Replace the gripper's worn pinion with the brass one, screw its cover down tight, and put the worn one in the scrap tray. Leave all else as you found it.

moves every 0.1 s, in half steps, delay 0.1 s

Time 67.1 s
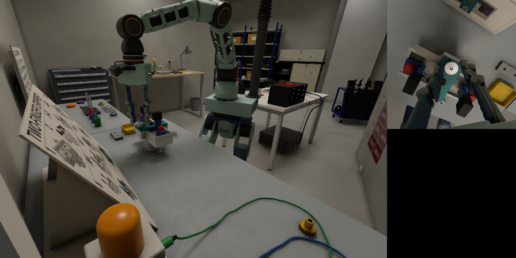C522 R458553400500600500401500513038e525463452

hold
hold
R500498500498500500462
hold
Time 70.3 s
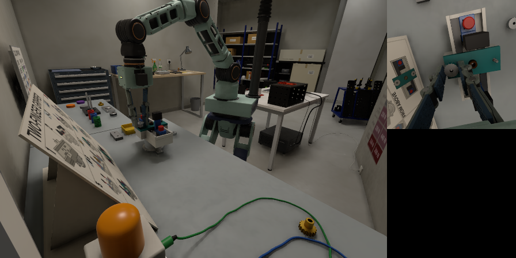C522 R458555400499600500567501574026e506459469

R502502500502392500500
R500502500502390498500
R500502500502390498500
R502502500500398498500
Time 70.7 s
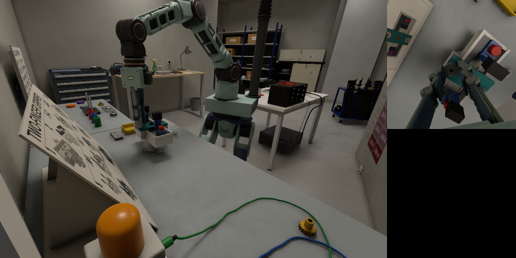C522 R458554400499600500482500598026e501461473

R502502500500436500500
hold
R502502500500496500500
hold
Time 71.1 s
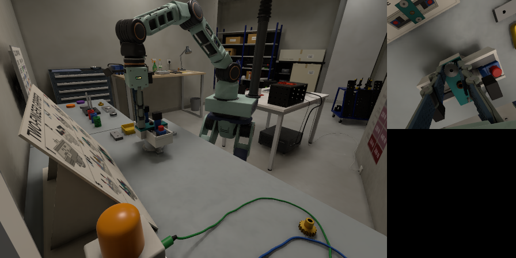C522 R458554400499600500455500589026e499461475

hold
R502502500500502500514
R502502500500502500508
hold
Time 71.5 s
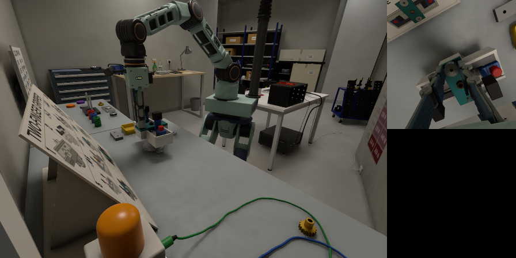C522 R458555400499600500455500589035e499461475

hold
R498498500500508500500
R498500500500546500500
R500500500500588500500
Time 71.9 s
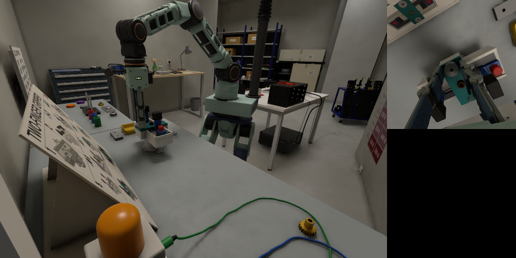C522 R458555400499600500468500595035e500461474

R500500498500608500500
R500498500500608500500
R500500500500610500500
R500500500500612500500
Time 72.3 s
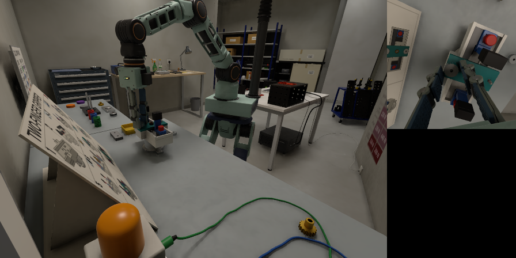C522 R458555400500600500547500588035e504460471

R500500500500610500500
R500500500500608500500
R500500500500610500500
R500500500500610500500
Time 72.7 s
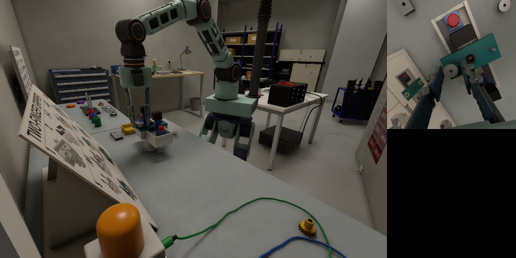C522 R458555400500600500594500535035e508459468

R500500500500610500500
R500500500500608500500
R500500500500610502500
R500500500500608502500
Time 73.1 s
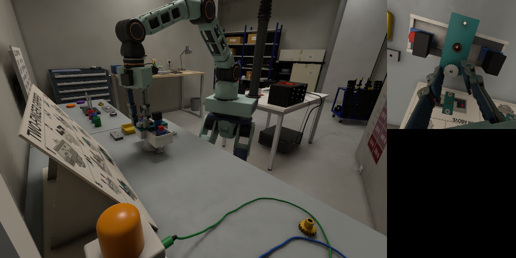C522 R458555400500600500584500446035e513459464

R500500500498610500500
R500500500498610500500
R500498500500608500500
R500500500500610500500
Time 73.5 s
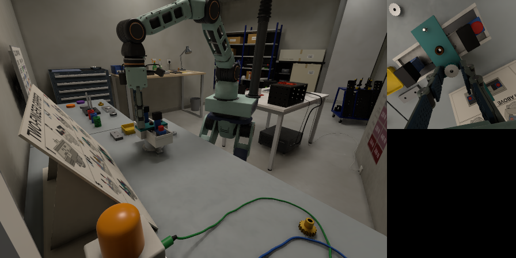C522 R458555400499600500526500404035e516459462

R500500500500608500500
R500500500500612500500
R500500500500610500500
R500500500500610500500
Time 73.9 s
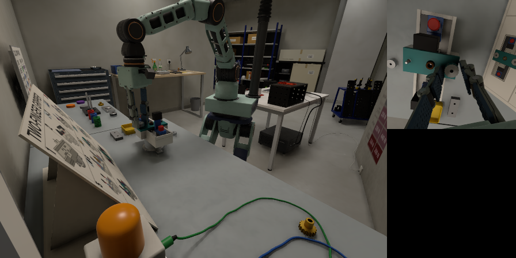C522 R458555400500600500438500421035e521461457

R500500500500608500500
R500500500500610500500
R500500500500612500500
R500500500500612502500
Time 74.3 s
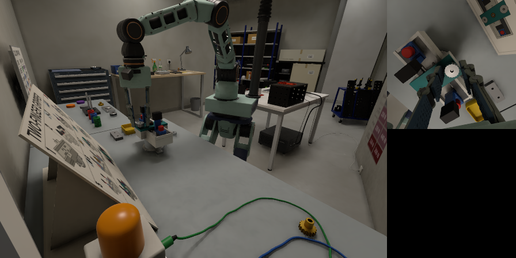C522 R458555400500600500400500492035e524463453

R500500500500608502500
R500502500498600500500
R498500500498564500500
hold
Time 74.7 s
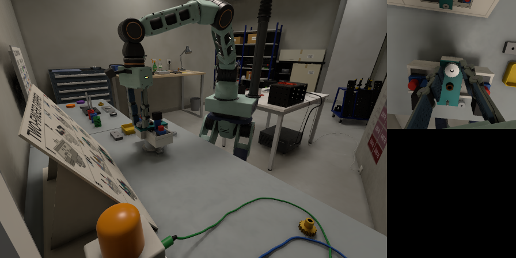C522 R458555400500600500416500554035e527464450

R500500500
R502500500502498500465
hold
R500500500500500500500
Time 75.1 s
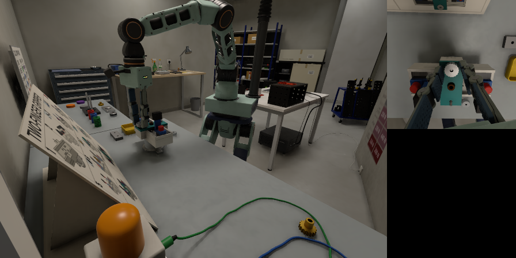C522 R458554400499600500418499558026e528464450

hold
hold
hold
R500502500500492500500
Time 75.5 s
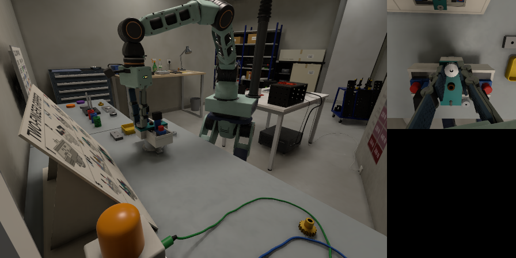C522 R458554400499600500418500558025e528464450

R500502500500454500500
R500502500500414500500
R500502500500394500500
R500502500502388500500
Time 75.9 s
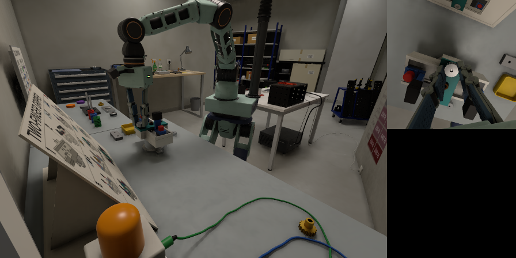C522 R458554400499600500402499518025e526463452

R500502500502390500500
R500502500500390500500
R500502500500392500500
R500502500500392500500
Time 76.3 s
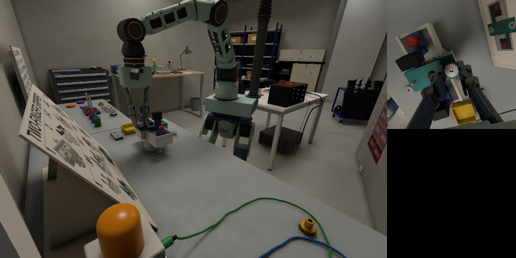C522 R458554400499600500428499431025e521461456

R500502500500392500500
R502502500502392500500
R502502500502390500500
R502502500502390498500
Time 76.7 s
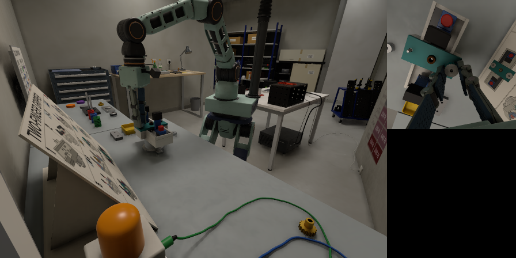C522 R458554400499600500501500400025e518459460

R500502500502390498500
R502502500502388500500
R502502500502388500500
R502502500502392500500
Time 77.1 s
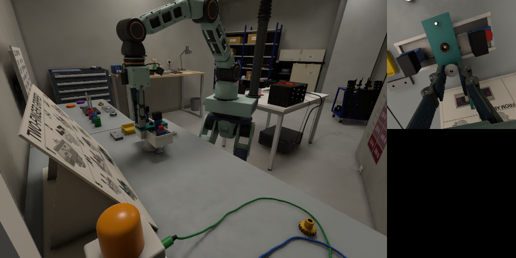C522 R458554400499600500574500433025e513459464

R502502500502390500500
R502502500502390500500
R502502500502390500500
R502502500502388500500
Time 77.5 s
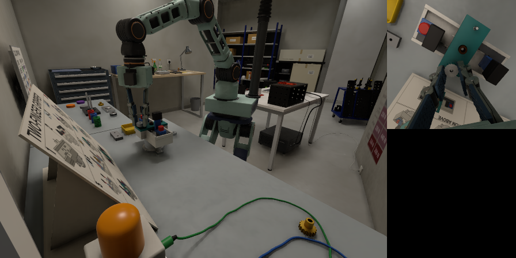C522 R458554400499600500600501499025e510459466

R502502500502390500500
R502502500502392498500
R502502500502392498500
R502502500500392498500
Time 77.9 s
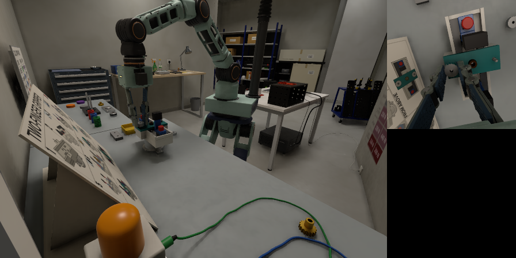C522 R458554400499600500561501580025e505460470

R502502500500390498500
R502502500502390498500
R502502500502390500500
R502502500502400500500
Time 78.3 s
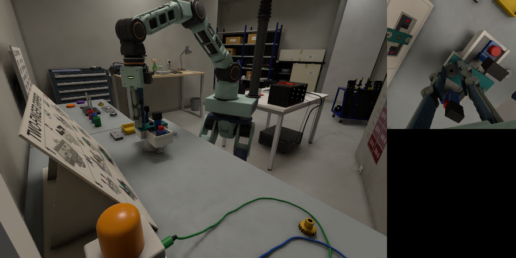C522 R458554400499600500482500598025e501461474

R502502500502438498500
R502502500500476498500
hold
hold
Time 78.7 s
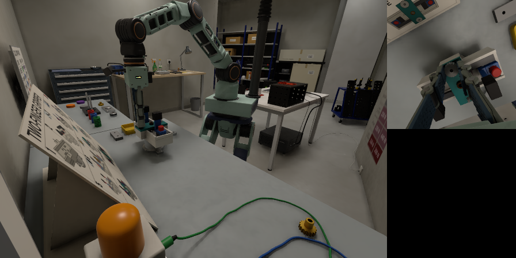C522 R458554400499600500454500589025e499461475

R502502500500502500514
R502502500500502500510
hold
hold
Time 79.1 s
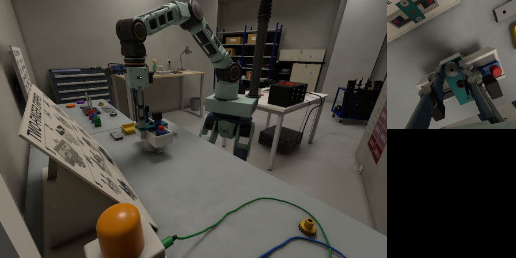C522 R458554400499600500455500589035e499461475

R498500500500508500500
R500500500500546500500
R500500500500588500500
R500500500500608500500
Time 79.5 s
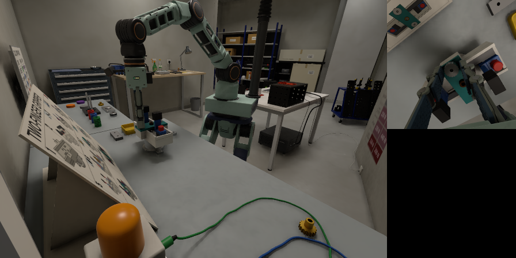C522 R458554400499600500487500599035e501461473

R498500500500610500500
R500500500498610500500
R500498500498608500500
R500498500500610500500
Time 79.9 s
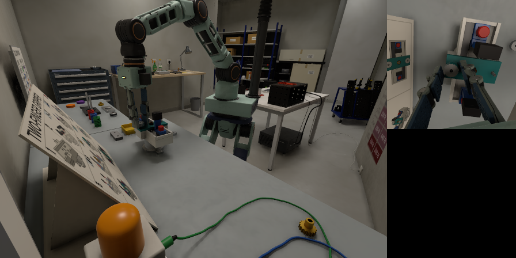C522 R458554400500600499564501576035e505459470

R500500500500608500500
R500502500500610500500
R500500500500608500500
R500500500500608500500
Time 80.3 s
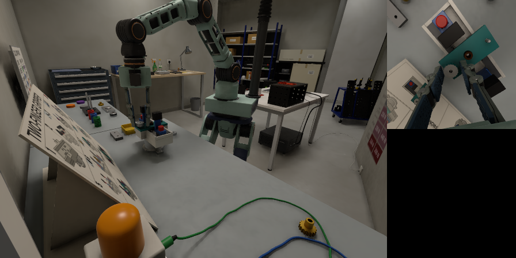C522 R458554400500600500600500505035e510459467

R500500500500610500500
R500500500500610500500
R500500500500610500500
R500500500500610500500
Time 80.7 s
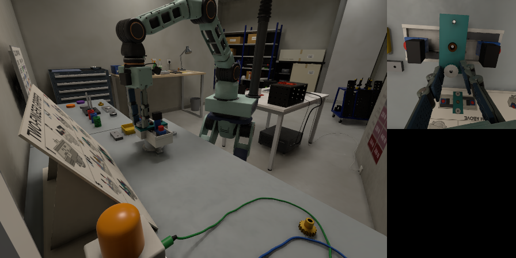C522 R458554400500600500571500430035e514459463

R500500500500610500500
R500500500500608500500
R500500500500610500500
R500500500500610500500
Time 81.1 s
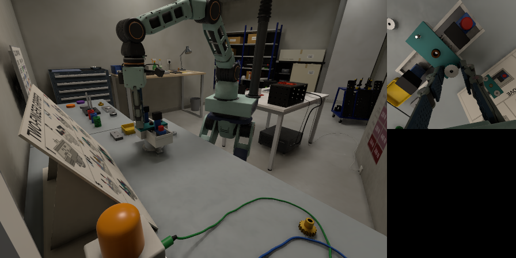C522 R458554400500600500507500400035e517459461

R500502500500610500500
R498502500500612500500
R500500500500608500500
R500500500500608502500
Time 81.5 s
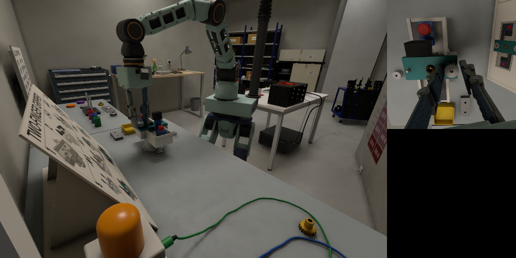C522 R458554400500600500423500436035e521461456

R500500500500608502500
R500500500500612500500
R500500502500610500500
R500500500500608500500
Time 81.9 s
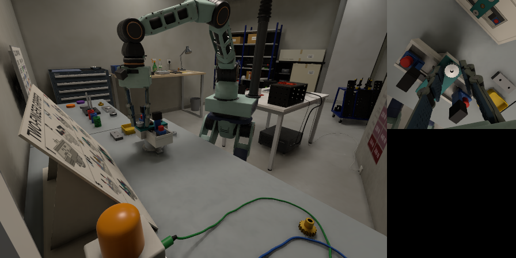C522 R458555400500600500400500503035e524462453

R500500500500602500500
R498500500500564500500
R500500500500520500500
hold
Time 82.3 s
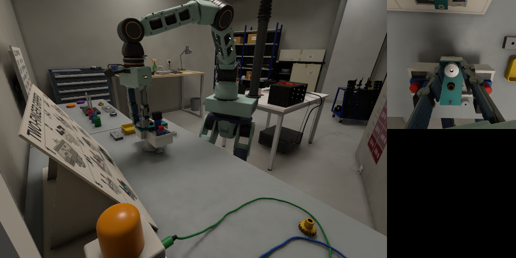C522 R458555400500600500418500558035e527464450

R500500500500500502465
hold
R500500500500500500500
hold
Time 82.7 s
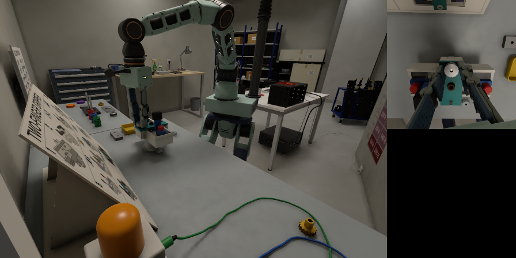C522 R458555400499600500418499558027e528464450

hold
hold
R500500500500492500500
R500500500500454500500
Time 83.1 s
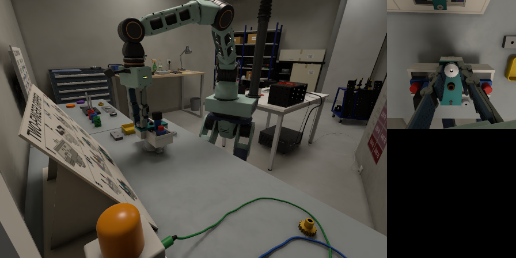C522 R458555400499600500417499556026e527464450

R500500500500412500500
R500500500500394500500
R500500500500390500500
R500500500500390500500
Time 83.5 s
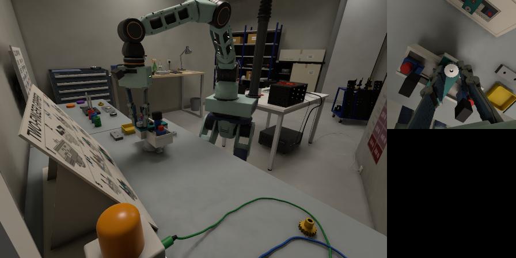C522 R458554400499600500400499497026e525462453

R500500500502390500500
R502500500502392500500
R502500500500390500500
R502502500500390498500
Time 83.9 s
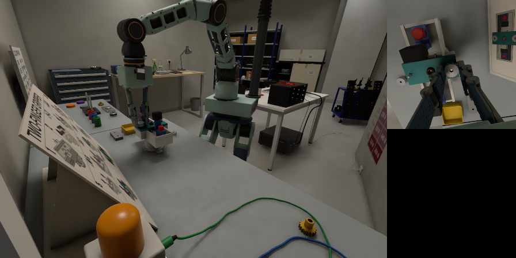C522 R458554400499600500442499418026e520460458

R502502500500390498500
R502502500502392498500
R502502500502392498500
R502502500502390500500
